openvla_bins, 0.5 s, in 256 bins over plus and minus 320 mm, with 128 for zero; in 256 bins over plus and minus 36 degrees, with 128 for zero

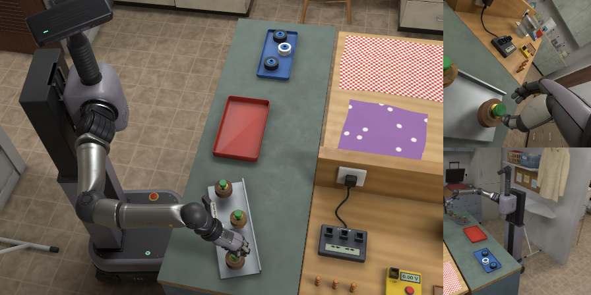R 35 292 1485, 7 60 80, 96 19 -22, 31, tips 13 18 104, 20 61 105, 5 62 105, -8 34 55. Base. Camera 2381, -7 -60 -80

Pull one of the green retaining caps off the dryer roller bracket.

128 134 137 128 128 128 110 128 127 128 128 128 128 128 128 128 128 128 128 128 128 128
